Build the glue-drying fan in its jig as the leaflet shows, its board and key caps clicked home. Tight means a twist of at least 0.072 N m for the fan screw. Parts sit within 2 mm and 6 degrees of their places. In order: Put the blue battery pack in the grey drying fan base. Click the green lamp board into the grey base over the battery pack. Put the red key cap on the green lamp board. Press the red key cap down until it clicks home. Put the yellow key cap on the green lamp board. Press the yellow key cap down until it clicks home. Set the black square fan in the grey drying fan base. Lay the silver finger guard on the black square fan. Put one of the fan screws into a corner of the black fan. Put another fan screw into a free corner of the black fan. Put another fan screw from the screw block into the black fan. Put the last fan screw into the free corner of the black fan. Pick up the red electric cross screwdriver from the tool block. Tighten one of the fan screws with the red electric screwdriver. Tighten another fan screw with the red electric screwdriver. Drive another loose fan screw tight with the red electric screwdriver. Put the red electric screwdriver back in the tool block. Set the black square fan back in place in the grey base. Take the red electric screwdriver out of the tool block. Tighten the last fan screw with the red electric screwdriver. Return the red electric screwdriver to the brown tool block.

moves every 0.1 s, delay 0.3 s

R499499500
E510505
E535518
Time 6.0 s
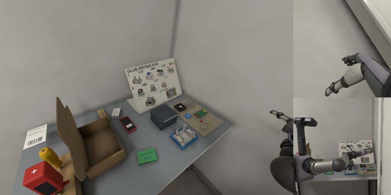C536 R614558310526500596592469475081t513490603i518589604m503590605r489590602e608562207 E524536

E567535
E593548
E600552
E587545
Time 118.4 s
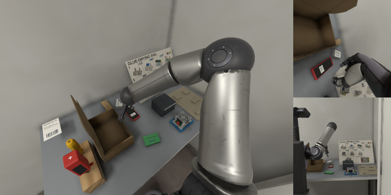C544 R475617352525594523422505563018t512518604i513559606m505537562r491534555e538530304 E473544

R447523531488488512500t500502500i500497500m500500501r500500501e482566533
R451521529489489511500t500502500i500497500m500499500r500500501e479569527
R458520525490491509500t500504499i500496499m500500498r500500498
R470520517492493507500t500501500i500499500m499500500r501500500
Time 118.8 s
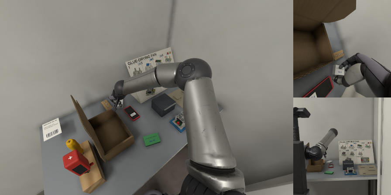C544 R456625362510599510413504550011t513522604i513553605m505537562r491534555e532548316 E473544

R482520510495496505500t500504499i500497499m500500499r500500499
R491514504t500500501i500503501m500500502r500500501
Rm500500501
Rr500500501
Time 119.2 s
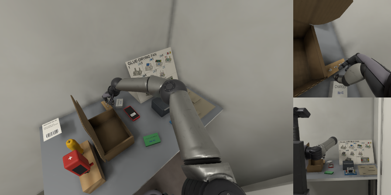C544 R444632369501600500409501541007t513524604i513552605m505536561r492534555e524567320 E473544

R499500499
Ri499501500
hold
R500499499500499500500
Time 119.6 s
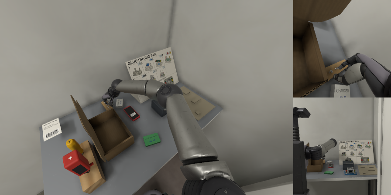C544 R443634370500600500409500541009t513524605i513554606m505536562r492534555e523569321 E473544

hold
hold
hold
hold
hold
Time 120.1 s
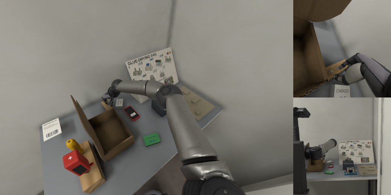C544 R443634370500600500409500540009t513524605i513555606m505536562r492534555e523569321 E473544

hold
hold
R499498498
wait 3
R495494505
R491492510
R490496511
R492503508
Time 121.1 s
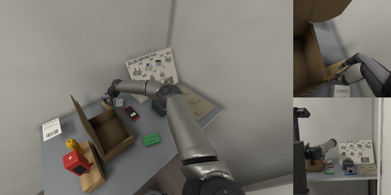C544 R443634370500600500409500540009t513524605i513555606m505536562r492534555e523569321 E473544

R496505504
hold
hold
hold
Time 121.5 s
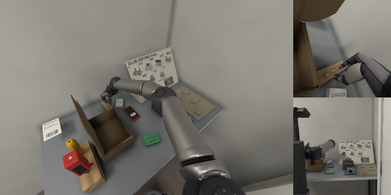C544 R440633373500600500409500540009t513524605i513555606m505536562r492534555e518573320 E473544

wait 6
R505494493
R510491487
R512495485
R510502487500501500500
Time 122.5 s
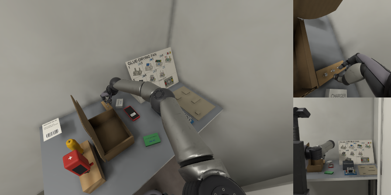C544 R440634373500600500409500540009t513524605i513555606m505536562r492534555e518572320 E473544

R505505492
R502504496
hold
hold
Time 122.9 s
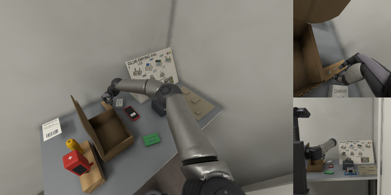C544 R444633369500600500409500541009t513524605i513555606m505536562r492534555e524568321 E473544

hold
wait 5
R494495505
R489492512
R487496513
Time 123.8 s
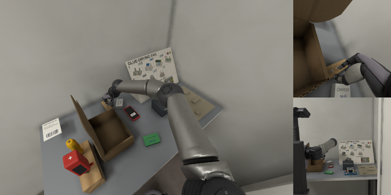C544 R444634369500600500409500541009t513524605i513555606m505536562r492534555e524568321 E473544

R490503509
R494505504
hold
hold
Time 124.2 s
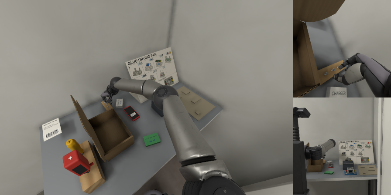C544 R441633373500600500409500541009t513524605i513555606m505536562r492534555e519572320 E473544

hold
hold
R500499499
hold
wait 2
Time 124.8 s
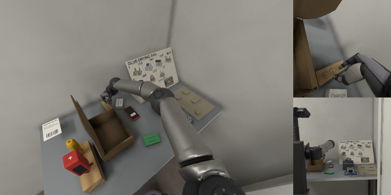C544 R440634374500600500409500541009t513524605i513555606m505536562r492534555e517573320 E473544

R502504493
R505510488
R507514485
R506515486
R504513490
R501511494
hold
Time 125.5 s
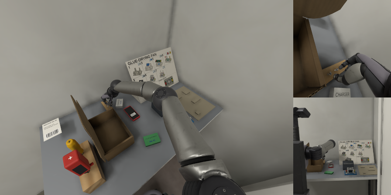C544 R442637370500600500409500541009t513524605i513555606m505536562r492534555e521571321 E473544

hold
R500500499
hold
hold
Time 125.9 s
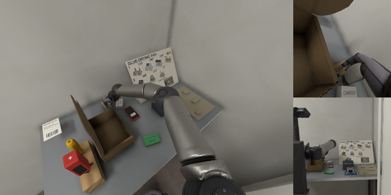C544 R442641369500600500409500541009t513524605i513555606m505536562r492534555e521572321 E473544

Rt500506500i501494500
R499499499
Rt500506500i501494500
R499499498t500505500i501494500
Rt500505500i501494500
Rt500502499i500497499
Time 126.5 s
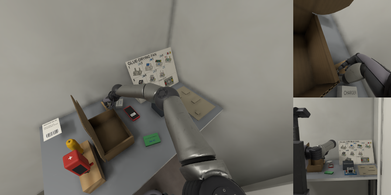C544 R442641369500600500409500541002t513528605i513550606m505536562r492534555e521572321 E473544

R500500499i500498498m500500499r500500499
hold
hold
hold
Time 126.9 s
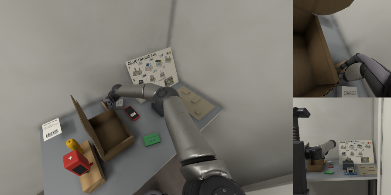C544 R442641369500600500409500541000t512529605i514547607m505536562r492534555e521572321 E473544

hold
R499497499
R499495499
R500491499e503499501
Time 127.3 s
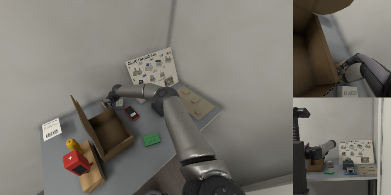C544 R442642369500600500409500541000t512530604i514548605m505536562r492534555e521572321 E473544

R500489498
R499489498
R498490497
R496493496
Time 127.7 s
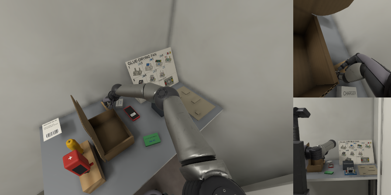C544 R442640369500600500409500541000t512530604i514548605m505536562r492534555e522572321 E473544

R495496494
hold
hold
hold
